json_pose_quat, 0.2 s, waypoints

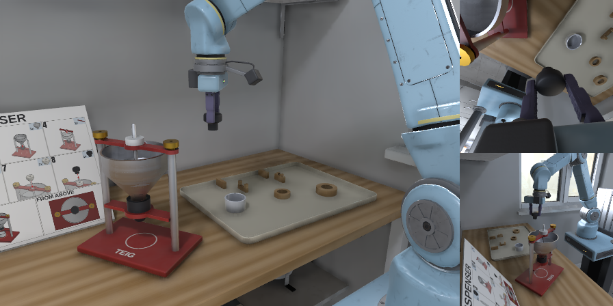R 523 83 279, 0 0 -100, 70 -72 0, 38. Base. Camera -119 508 441, 77 -57 -30, -59 -81 1
{"arm": {"position": [0.523, 0.083, 0.279], "rotation": [0.000, -0.927, -0.375, -0.001], "gripper": 0.038}, "base": [0.000, 0.000, 0.000]}

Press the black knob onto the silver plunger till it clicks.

{"arm": {"position": [0.534, 0.136, 0.314], "rotation": [0.000, -0.922, -0.387, -0.001], "gripper": 0.028}}
